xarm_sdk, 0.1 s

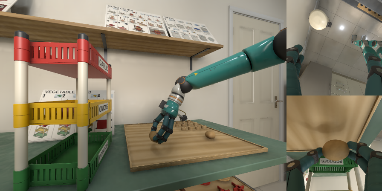R 496 -342 935, 22 48 -85, -92 39 -1, 48, tips 0 -31 145, 12 34 146, -12 34 146. L 234 522 1116, 0 0 -100, 0 -100 0, 126, tips 0 75 145, 12 -74 147, -12 -74 147. Base. Head -36 0. Camera 180 -53 1090, 81 -59 0, -59 -81 0
right.set_servo_cartesian([496.5, -342.1, 935.3, -179.3, 32.0, -112.7])
right.set_gripper_position(323)
right.move_thumb(0.0, -30.9, 144.7)
right.move_index(11.5, 34.3, 145.9)
right.move_middle(-11.5, 34.1, 146.2)
left.set_servo_cartesian([234.0, 521.7, 1116.4, -180.0, 0.0, -0.1])
left.set_gripper_position(850)
left.move_thumb(0.0, 75.1, 145.4)
left.move_index(11.5, -74.0, 146.6)
left.move_middle(-11.5, -74.0, 146.6)
base.move(0.0, 0.0, 0.0)
head.move(-36.1, 0.0)

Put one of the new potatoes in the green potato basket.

right.set_servo_cartesian([532.3, -299.7, 946.4, -178.0, 44.6, -114.8])
right.set_gripper_position(222)
right.move_thumb(0.0, -3.1, 134.8)
right.move_index(11.5, 12.8, 140.9)
right.move_middle(-11.5, 8.8, 140.0)
left.set_servo_cartesian([234.1, 521.7, 1116.1, -180.0, 0.0, -0.1])
base.move(-0.1, 0.0, 0.0)
